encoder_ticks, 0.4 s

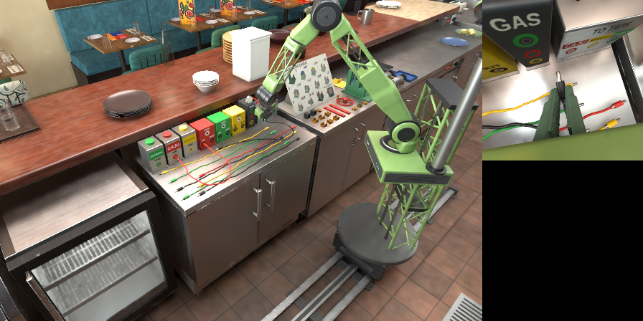R joints 6 37 118 -58 33 93, 758 -181 945, 5 -47 -88, -74 -61 29, 11. Torso joints 656. Base. Camera 757 1445 1913, 6 -79 -61, -100 -7 -1
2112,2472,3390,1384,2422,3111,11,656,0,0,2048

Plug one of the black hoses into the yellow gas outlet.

2112,2526,3352,1331,2399,3116,0,656,0,0,2048
